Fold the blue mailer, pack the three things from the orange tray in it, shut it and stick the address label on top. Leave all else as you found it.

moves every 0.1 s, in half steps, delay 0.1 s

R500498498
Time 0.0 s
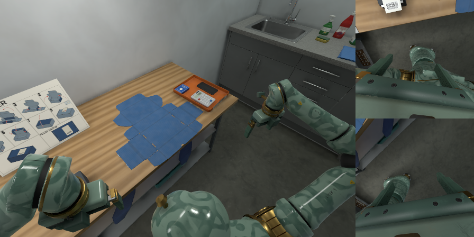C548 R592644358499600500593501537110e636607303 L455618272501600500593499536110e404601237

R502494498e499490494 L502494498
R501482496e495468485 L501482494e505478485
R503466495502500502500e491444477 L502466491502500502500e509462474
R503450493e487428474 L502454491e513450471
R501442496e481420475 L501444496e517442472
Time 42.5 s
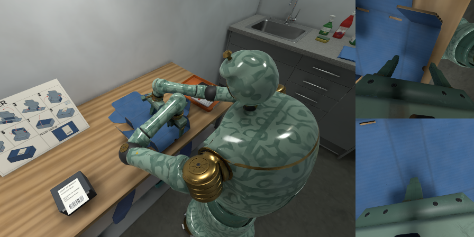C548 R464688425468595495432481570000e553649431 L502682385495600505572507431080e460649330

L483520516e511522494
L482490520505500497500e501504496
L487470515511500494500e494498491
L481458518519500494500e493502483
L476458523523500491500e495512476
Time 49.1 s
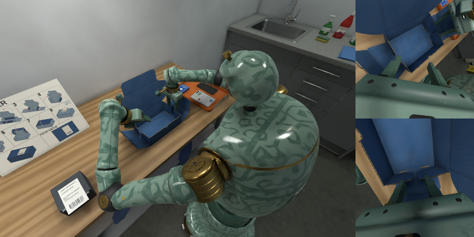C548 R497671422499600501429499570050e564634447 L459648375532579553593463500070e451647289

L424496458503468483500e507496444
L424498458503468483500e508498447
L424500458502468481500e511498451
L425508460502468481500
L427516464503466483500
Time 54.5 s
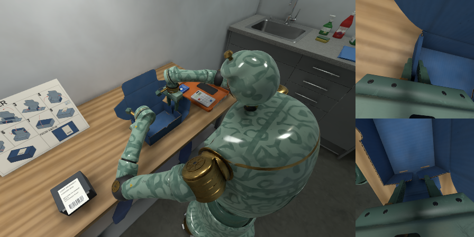C548 R498671422499600500429499570049e564634447 L452680387469589533570498571014e456657303

hold
L493520497496500501510
L495520497496500501503
L493512497
L493494497498498500491
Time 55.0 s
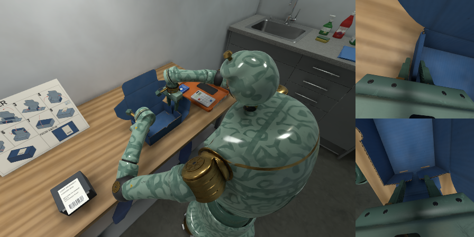C548 R497671422500600500428500570049e564634447 L452683387469590531570499571017e457657303

L493496497
L493502497
L495506497
L496504499498500502497
L496502499
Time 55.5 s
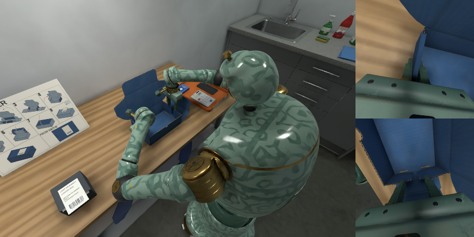C548 R497671422500600500428500570049e563634447 L451683386469590531570499571012e456657302

hold
hold
hold
L496502499500498500500
L496506499
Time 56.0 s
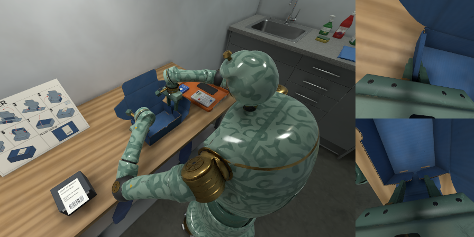C548 R497671422500600500428500570049e563634447 L451683386469590531570500571011e456657302

L496514499498498502500
L496522499
L498528498
L498532498
L498534498
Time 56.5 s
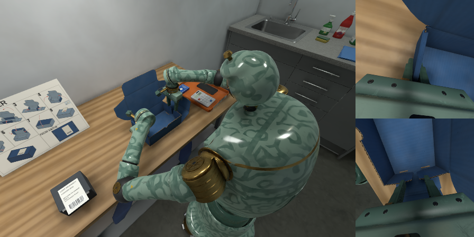C548 R497671422500600500428500570049e563634447 L451684386469590531570499572011e457658302

L498536498
hold
hold
hold
hold
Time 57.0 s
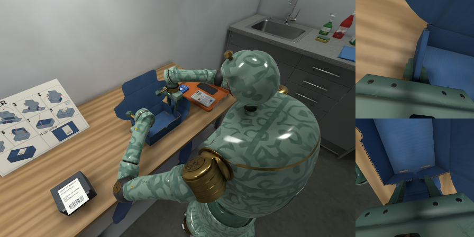C548 R498671422500600500429500570049e563634447 L451685386470591529570500572011e457658302

L496532501
L496534501503500504497
hold
L496532503505500505500
hold
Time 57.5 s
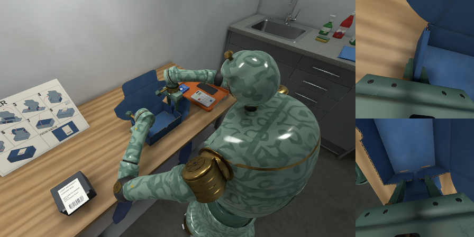C548 R498671422500600500428500570049e563634447 L451685386470591529569500572010e457658302

hold
L496532501503500505500
hold
hold
L496534501
L496534501503500505504
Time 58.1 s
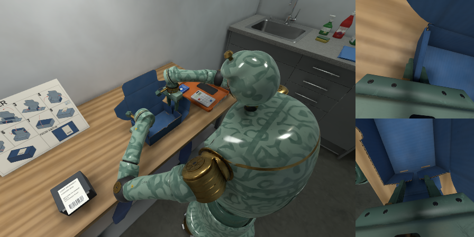C548 R498671422500600500428500570049e563634447 L451685386470591529569500572010e457658302

hold
hold
hold
L496510503505500505506
L495488503
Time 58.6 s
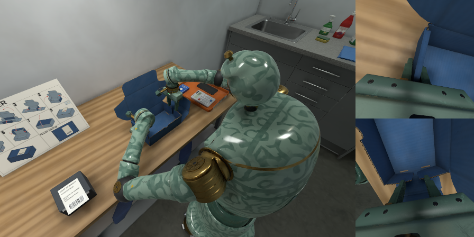C548 R498671422500600500428500570049e563634447 L451685386471591528569500572020e457658303

L495480503506500507496
L496480503503500505490
L500492502
L498502500502500502500
L498506500
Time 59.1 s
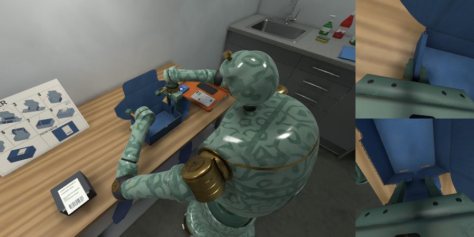C548 R497671422500600500428500570049e564633447 L451682386468590530569500572011e456657303

hold
hold
L498502500500500500497
hold
L498506500498500500495
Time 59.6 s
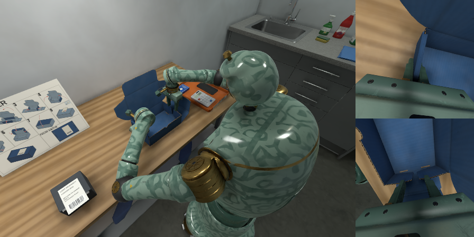C548 R497671422500600500428500570049e563634447 L451683386469590531570499572009e456657302

L498514500
L498524500
L498530500
L498538500
L498546500
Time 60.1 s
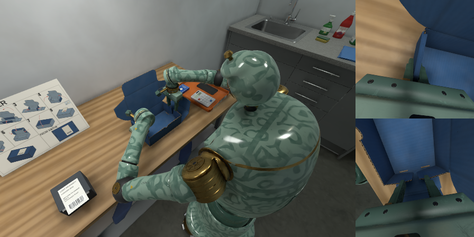C548 R497671422500600500428499570049e563634446 L451683386469589532570499571009e457658301

L498548500
hold
hold
hold
hold
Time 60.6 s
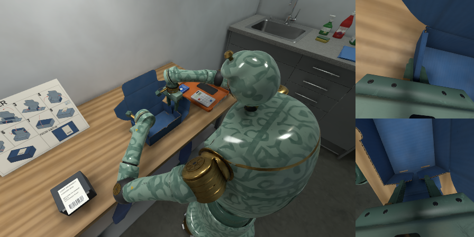C548 R497671422499600500429499570050e563634446 L451684386468589533570499571009e457658301

L498538500496498499510
L498538500496498499505
hold
hold
L496528503
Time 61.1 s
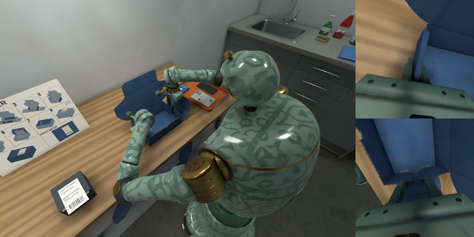C548 R498671422500600500429500570050e563634447 L451685386470590530570499572014e457658302

L496528503501498504500
hold
hold
L496512503501498506508
L496500503
L497490505
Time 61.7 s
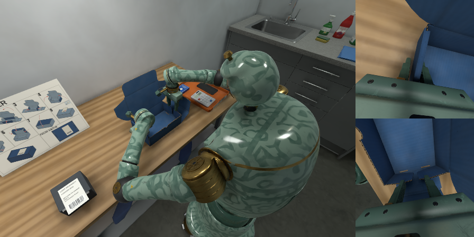C548 R497671422500600500428500570049e564634447 L451685385470591529569500572022e457658302

L497486505503500504500e503502504
hold
L498496500
hold
hold
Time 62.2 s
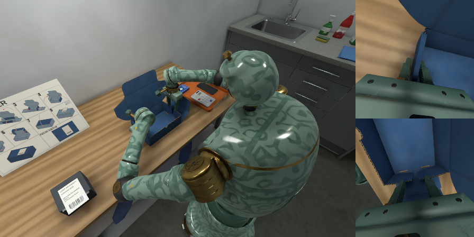C548 R497671422500600500428500570049e564634447 L451683386468590530569500572022e457658303

hold
hold
hold
L498504498
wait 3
L500508502500500500491
L503516504
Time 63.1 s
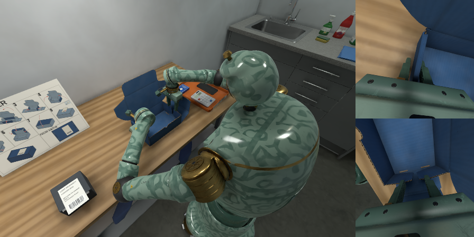C548 R497671422500600500428500570050e564634447 L451683386468590531569500572022e457658302

L502522502
L500524500
L500530500
L500536500
L498540500
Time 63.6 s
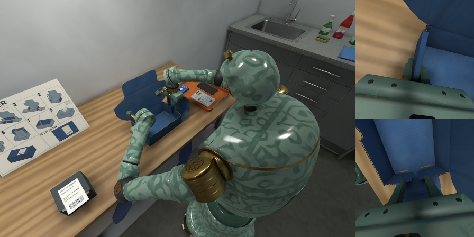C548 R497671422500600500428500570050e563634446 L451685386469590530569500572013e458659302

L498542500500500502496
hold
hold
hold
L496538503503500505494
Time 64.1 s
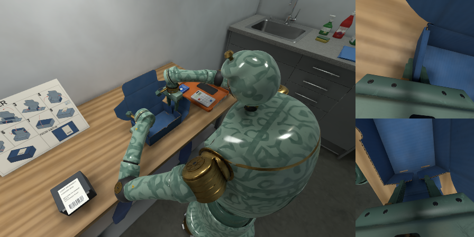C548 R498671422500600500429500570050e563634446 L451686386470591529569500572012e458659303

L496536503505500505494
L497536505504500507495
L497536505504500507495
L497536505504500507495
hold
L497536505504500507508
L497538505
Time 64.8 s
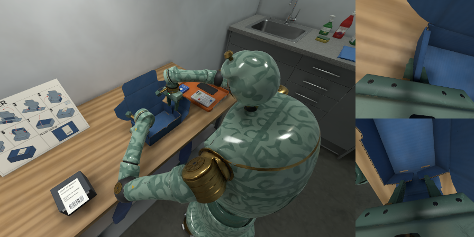C548 R498671422500600500428500570049e563634446 L451686385471591529569499572009e458659302

hold
hold
hold
hold
hold
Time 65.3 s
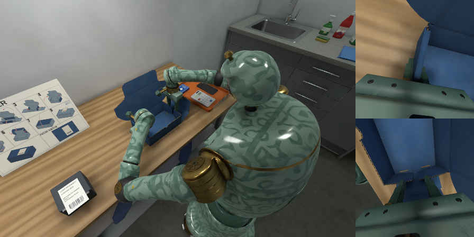C548 R498671422500600500428500570049e563634447 L451686385471591529569499572010e458659302

hold
hold
L496504503500500500500
hold
hold
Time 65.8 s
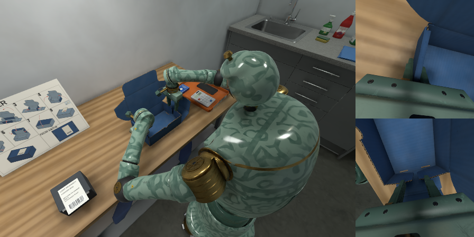C548 R497671422500600500428500570049e564634447 L451685386472592529570499571010e457659302

R500518502
L498502500500500500500
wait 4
L500500500500500500500
hold
hold
hold
L498502500500500500510
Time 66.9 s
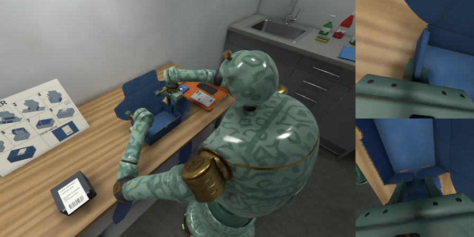C548 R497671422500600500428500570049e564634447 L451685386472592529570499571010e457658302

hold
hold
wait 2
L500502502500500500491
hold
hold
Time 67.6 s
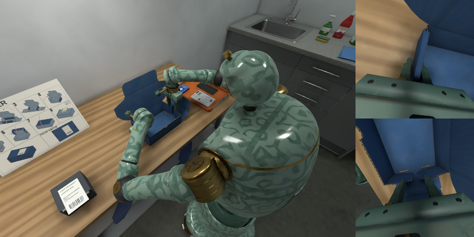C548 R497671422500600500428500570049e564634447 L451685386472592529570499571011e457658302

hold
hold
L498502500500500500511
hold
hold
hold
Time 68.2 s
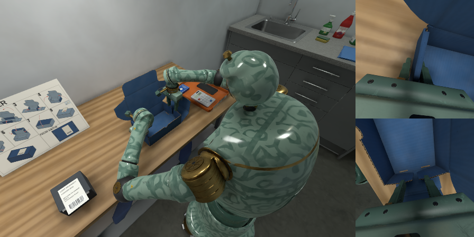C548 R497671422500600500428500570049e564634447 L451685386472592529570499571022e457658302

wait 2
R500498500500500500517 L496528503504498509489
R502478500498502500521 L497548505507496517500
R504462497493512504500 L500556502505498513500
R496502501500500500500 L496502501500500500500
L496502503
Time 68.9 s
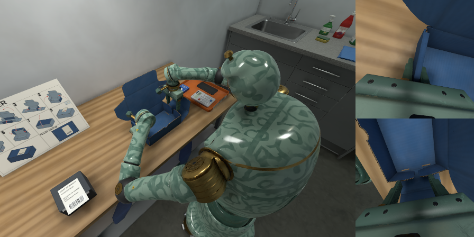C548 R498666422498600498432501573070e564631448 L451686386469590530570500572011e458659303

hold
L502506500
hold
L500506500
L500504500
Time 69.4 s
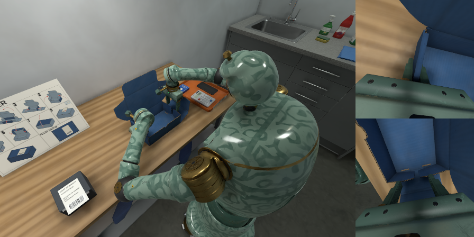C548 R498669422500600500429500570070e564631447 L450685386469590530569500572011e458659303

L500502500
L500500500
hold
R504488499496508501500 L500502500
R507468496489520506500 L500508500
R511454494484530509500 L500510500
R511452496482532510500
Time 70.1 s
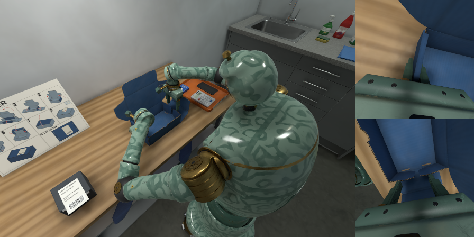C548 R499664422497600495436502577070e567628450 L450685387468590530569500572011e458659302

R510456498481532508500
R511460502481532508500e530492516
R514464509484532509500e536500517
R516470517484532509500
R519476525484530509500
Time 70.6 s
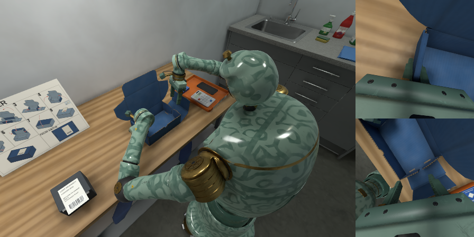C548 R502654423485597482460511591070e576626455 L450685386468590530569500572011e458659302

R520484529482530510500
R522488536482532510500
R522492540483532507500
R525494542483532507500
R525494542484532509500
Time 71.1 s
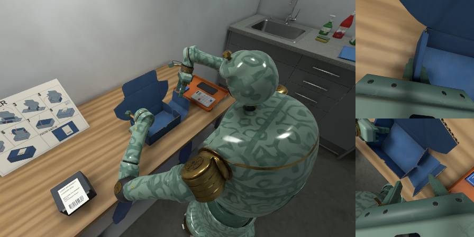C548 R507650432471592474486523596070e590629459 L450685386468590530569500572011e458659302

R523494544484530509500
R523496542484530509500
R520502541482532510500e556524497
R520508541482532510500
R520512539484532509500
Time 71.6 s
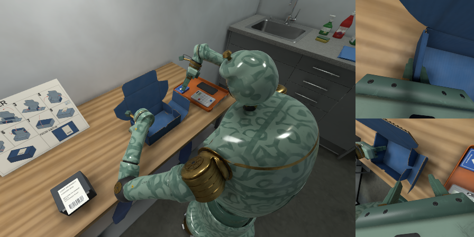C548 R513649443455584470511539592070e606634459 L450685386468590530569500572011e458659302

R518518537484532509500
R515524536484532509500
R515528536484530509500
R513532532484530509500
R512536528484532509500
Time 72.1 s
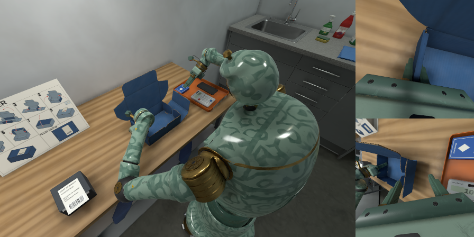C548 R518655453440575473532553578070e619639456 L450685386468590530569500572011e458659302

R509538523484532509500
R506540517484532509500
R502544510484532509500
R498548502484532509500
R497536496487524509500
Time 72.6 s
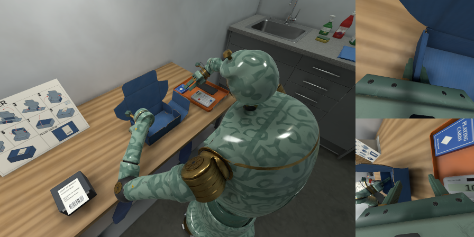C548 R520666457427566482547567557070e630644452 L450685386468590530569500572011e458659302

R497518496
hold
hold
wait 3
R498500500
hold
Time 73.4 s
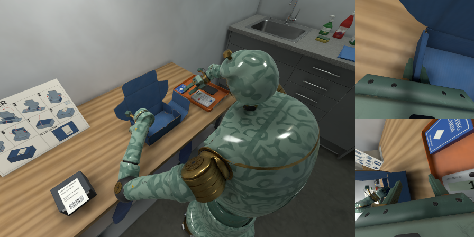C548 R519670457424564485549571551070e631645451 L450685386468590530569500572011e458659302

hold
R493500493
R467502468
R439506439
R423504422e424544499
